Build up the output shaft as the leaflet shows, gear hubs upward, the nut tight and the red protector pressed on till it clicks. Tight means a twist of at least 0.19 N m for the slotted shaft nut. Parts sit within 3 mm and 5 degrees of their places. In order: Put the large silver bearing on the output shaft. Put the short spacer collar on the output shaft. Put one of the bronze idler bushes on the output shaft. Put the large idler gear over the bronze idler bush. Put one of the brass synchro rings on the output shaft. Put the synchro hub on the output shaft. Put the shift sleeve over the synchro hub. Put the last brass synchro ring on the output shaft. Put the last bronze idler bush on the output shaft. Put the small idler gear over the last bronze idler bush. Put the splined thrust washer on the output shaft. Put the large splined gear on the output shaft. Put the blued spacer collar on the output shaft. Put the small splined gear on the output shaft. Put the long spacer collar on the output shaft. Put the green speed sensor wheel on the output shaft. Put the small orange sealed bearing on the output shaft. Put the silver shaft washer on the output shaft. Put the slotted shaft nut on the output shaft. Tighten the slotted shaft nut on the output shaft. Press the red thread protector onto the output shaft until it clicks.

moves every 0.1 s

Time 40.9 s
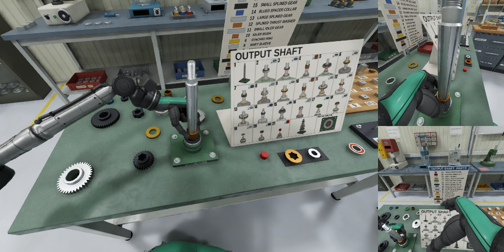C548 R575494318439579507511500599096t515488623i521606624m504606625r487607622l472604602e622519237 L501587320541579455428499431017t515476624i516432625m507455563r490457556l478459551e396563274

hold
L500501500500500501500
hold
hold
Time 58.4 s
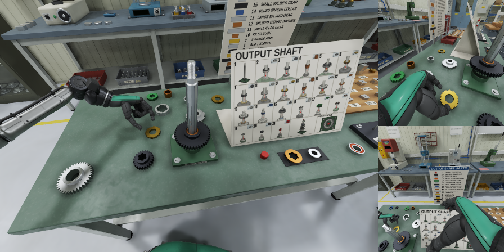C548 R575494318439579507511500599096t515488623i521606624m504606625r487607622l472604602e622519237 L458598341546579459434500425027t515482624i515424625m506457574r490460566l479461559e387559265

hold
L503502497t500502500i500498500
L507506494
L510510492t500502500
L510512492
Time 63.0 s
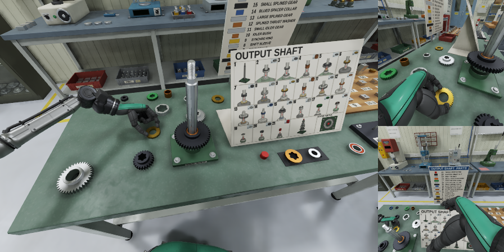C548 R575494318439579507511500599096t515488623i521606624m504606625r487607622l472604602e622519237 L462604338546579459434500425023t515480624i515425625m506457571r490459562l479460557e387561264

Lm500499503l500501502
L500497500l500500501
L500490500i500499501r500500501
L497485503t500499500
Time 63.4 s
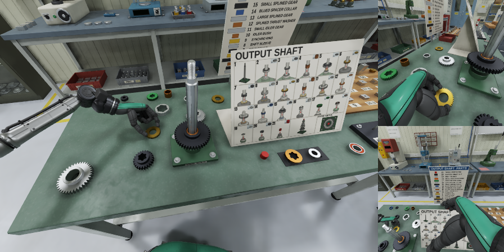C548 R575494318439579507511500599096t515488623i521606624m504606625r487607622l472604602e622519237 L462603338546579459434500425028t515483624i515423625m506456574r490460566l479461560e387560264

L492484507i500501500
L488488509500501499500
L489492510
L492496507
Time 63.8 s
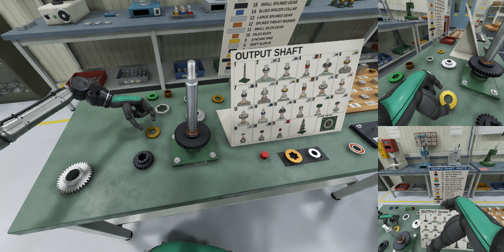C548 R575494318439579507511500599096t515488623i521606624m504606625r487607622l472604602e622519237 L458598341547579459434500425026t515482624i515424625m506456574r490460566l479461560e387559266

L496498503
hold
hold
L500500500
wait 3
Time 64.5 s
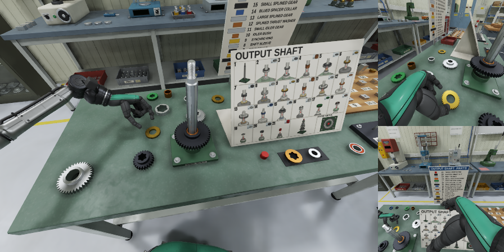C548 R575494318439579507511500599096t515488623i521606624m504606625r487607622l472604602e622519237 L457598342546579459434500425026t515482624i515424625m506456574r490460566l479461560e388559266

L500498499501496500500
L499495498501493500500
L498494495500488501500
L498495494500484501500
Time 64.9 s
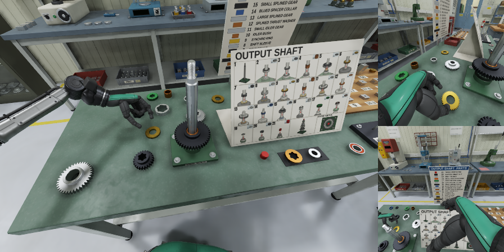C548 R575494318439579507511500599096t515488623i521606624m504606625r487607622l472604602e622519237 L457596341550579464441500419026t515482624i515424625m506456574r490460566l479461560e385557262

L498499493500483500500
L499502494500483500500
L499504495500487500500
L500504496500491500500
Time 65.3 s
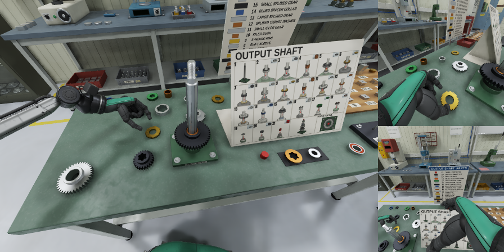C548 R575494318439579507511500599096t515488623i521606624m504606625r487607622l472604602e622519237 L457597339556579476461500408026t515482624i515424625m506456574r490460566l479461560e379552255

L500503498
hold
hold
hold
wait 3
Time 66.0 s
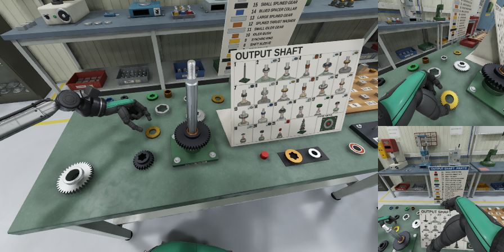C548 R575494318439579507511500599096t515488623i521606624m504606625r487607622l472604602e622519237 L457598339557579478464500407026t515482624i515424625m506456574r490460566l479461560e378551254

L504503498t500503500i500497500
L508507496
L512511495500500499500i500498500
L511513496
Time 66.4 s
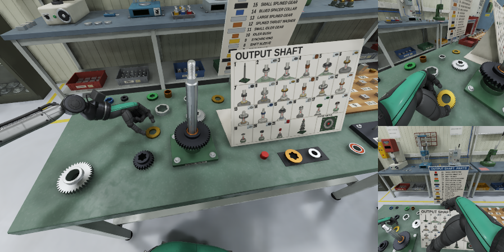C548 R575494318439579507511500599096t515488623i521606624m504606625r487607622l472604602e622519237 L460601338557579478464500407030t515484624i515422625m506456574r490460566l479461560e379553254

L508513497
L504511498e501501502
hold
L500502500
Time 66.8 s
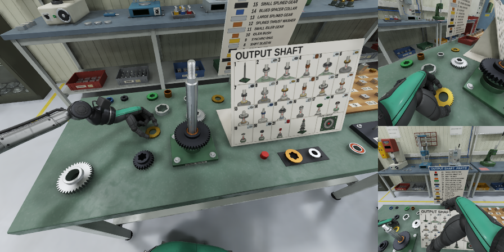C548 R575494318439579507511500599096t515488623i521606624m504606625r487607622l472604602e622519237 L462604337558579478464500407030t515485624i515422625m506456574r490460566l479461560e379554255

hold
Lt500497500i500503500
Lt500494500i500505500
hold
Lt500495500i500505500
Lt499496500i500505500
